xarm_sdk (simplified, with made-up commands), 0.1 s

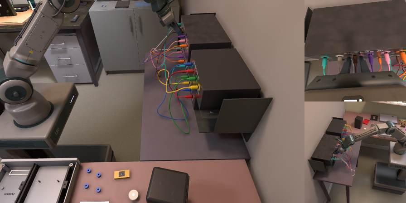R 722 349 1021, 59 1 -81, 2 -100 0, 26. Base. Camera 617 -539 1427, -4 71 -70, 100 2 -4
arm.set_servo_cartesian([722.4, 349.5, 1020.5, -180.0, -36.2, 0.9])
arm.set_gripper_position(202)
base.move(0.0, 0.0, 0.0)

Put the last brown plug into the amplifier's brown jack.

arm.set_servo_cartesian([702.8, 349.2, 1034.3, -180.0, -36.2, 0.9])
base.move(-0.2, 0.0, 0.0)
